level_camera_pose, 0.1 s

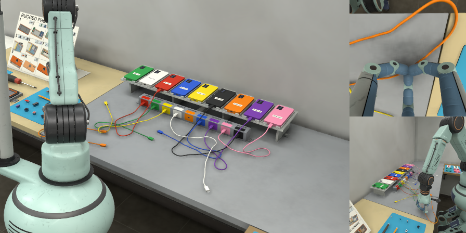R -446 1007 1564, -1 100 0, -44 0 90, 0, tips 0 -7 133, 8 4 130, -6 5 133. Base. Camera 1019, 0 53 85, 100 0 0
R389752641499600500456500590000t500500500i500500500m500500500 B500500500

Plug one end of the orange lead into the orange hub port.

Rt500507495i497498497m511492492
